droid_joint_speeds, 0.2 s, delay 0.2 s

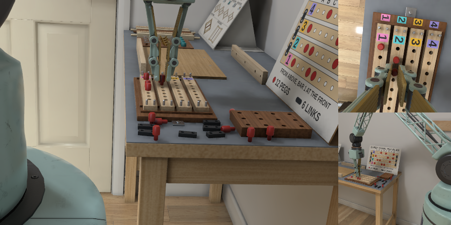R joints 18 47 95 0 38 -18, 816 -260 62, 0 0 -100, -1 -100 0, 12. Torso joints 105. Camera -285 -147 327, 94 -12 -32, -10 -99 6

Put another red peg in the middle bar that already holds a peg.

[0.00, 0.01, 0.00, 0.00, -0.01, 0.00, 1.00, 0.000]
